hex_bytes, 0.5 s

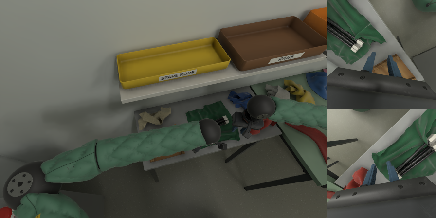R 337 683 297, 0 100 1, -97 0 23, 30. L 125 679 238, -4 98 18, -63 11 -76, 34. Base. Camera 748, -2 85 52, 100 3 0

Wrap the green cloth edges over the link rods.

82D77D81B7F48094F1B9A83D79683079990BC05B0A800800800
